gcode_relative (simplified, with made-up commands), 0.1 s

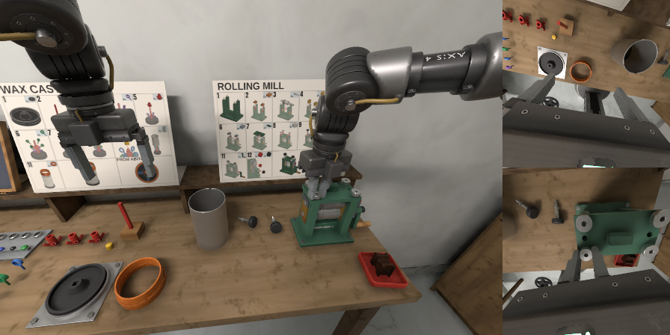R 508 -218 184, 0 0 -100, 17 -99 0, 21. L 486 227 293, 0 0 -100, 0 -100 0, 110. Base. Camera 140 -9 498, 85 -8 -52, -10 -100 0

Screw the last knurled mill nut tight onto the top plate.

T1 G91 G1 X0.0 Y0.0 Z0.0 A0.0 B0.0 C-0.7 S11.6
